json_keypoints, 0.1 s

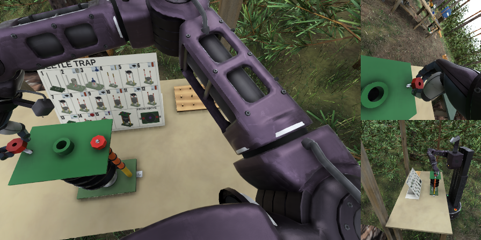R 376 236 316, 20 13 -97, -50 87 1, 22, tips 13 21 104, 20 56 105, 5 55 105, -8 36 47, -18 35 42. Base. Camera 117 -27 630, 51 -20 -84, -37 -93 0
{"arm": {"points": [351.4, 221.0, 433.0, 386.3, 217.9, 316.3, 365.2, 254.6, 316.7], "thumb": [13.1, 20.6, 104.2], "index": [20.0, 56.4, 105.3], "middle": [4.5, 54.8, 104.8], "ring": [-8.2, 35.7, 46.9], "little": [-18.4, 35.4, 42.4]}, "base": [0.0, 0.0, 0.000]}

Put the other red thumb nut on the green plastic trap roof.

{"arm": {"points": [351.6, 221.0, 428.2, 382.8, 224.1, 311.6, 369.0, 248.2, 311.8], "thumb": [16.5, 48.7, 94.1], "index": [17.8, 40.4, 99.4], "middle": [4.8, 41.6, 98.9], "ring": [-8.3, 34.9, 47.4], "little": [-18.2, 35.4, 42.3]}}
